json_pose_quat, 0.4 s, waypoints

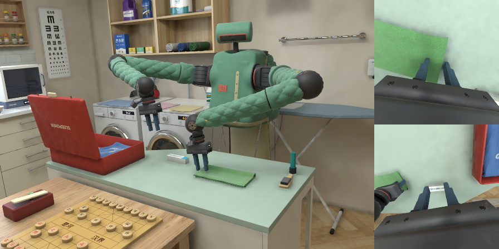R 738 -103 992, -1 16 -99, 0 -99 -16, 35. L 712 148 824, 0 14 -99, 2 -99 -14, 35. Base. Camera 1869 916 1375, -79 -57 -24, -58 82 -5
{"right": {"position": [0.738, -0.103, 0.992], "rotation": [0.080, -0.997, -0.002, 0.003], "gripper": 0.035}, "left": {"position": [0.712, 0.148, 0.824], "rotation": [0.069, -0.998, -0.008, 0.001], "gripper": 0.035}, "base": [0.000, 0.000, 0.000]}

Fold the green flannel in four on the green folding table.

{"right": {"position": [0.737, -0.103, 0.992]}, "left": {"position": [0.712, 0.150, 0.818], "rotation": [0.069, -0.998, -0.012, 0.002]}}
